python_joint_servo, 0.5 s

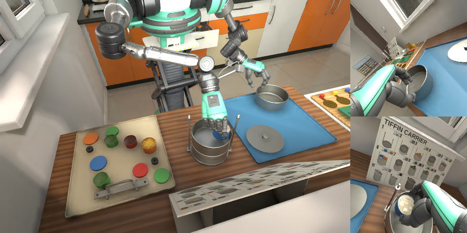R joints 89 25 -95 82 46 -66 93, 634 -45 133, 8 18 -98, 94 -34 2, 35, tips 15 12 125, 15 80 126, 6 44 69, -10 41 61, -22 40 55. L joints 5 39 -29 131 -23 -98 78, 428 279 90, 24 24 -94, -67 -66 -34, 29, tips 15 -25 125, 23 -69 126, 7 -69 125, -10 -40 66, -22 -39 59. Torso joints 254. Base. Camera 987 -325 624, -68 22 -70, 35 94 -5
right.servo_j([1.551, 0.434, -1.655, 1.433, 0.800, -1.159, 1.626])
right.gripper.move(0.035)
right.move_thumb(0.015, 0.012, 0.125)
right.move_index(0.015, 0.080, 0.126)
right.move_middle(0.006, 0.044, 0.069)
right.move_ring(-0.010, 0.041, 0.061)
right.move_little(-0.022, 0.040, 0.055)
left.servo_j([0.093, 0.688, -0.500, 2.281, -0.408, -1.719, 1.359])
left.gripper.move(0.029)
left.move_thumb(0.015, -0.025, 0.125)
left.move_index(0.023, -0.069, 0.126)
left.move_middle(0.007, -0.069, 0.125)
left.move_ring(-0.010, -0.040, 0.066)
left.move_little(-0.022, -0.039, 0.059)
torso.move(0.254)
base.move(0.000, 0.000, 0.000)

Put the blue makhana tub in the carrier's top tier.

right.servo_j([1.500, 0.408, -1.700, 1.382, 0.748, -1.093, 1.669])
right.gripper.move(0.020)
right.move_thumb(0.015, 0.017, 0.125)
right.move_index(0.015, 0.076, 0.125)
right.move_little(-0.021, 0.040, 0.054)
left.servo_j([0.092, 0.688, -0.501, 2.278, -0.409, -1.717, 1.360])
left.move_middle(0.006, -0.069, 0.125)
left.move_little(-0.021, -0.039, 0.059)
